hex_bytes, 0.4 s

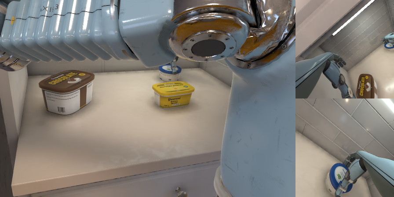R 117 331 1095, 0 100 3, -23 -3 97, 96, tips 16 30 128, 25 143 127, 7 142 127, -11 137 122, -27 139 106. L -192 34 710, 0 100 0, 33 0 -94, 108, tips 16 -23 126, 25 -155 127, 7 -155 127, -11 -156 122, -28 -156 103. Camera 1284, 3 41 91, 100 -7 0

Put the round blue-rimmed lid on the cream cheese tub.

80C80381A8738137FE25A8008008008008008008008008008008008008008008007FF800800800800800000800800800800800800800800800800800800800800800
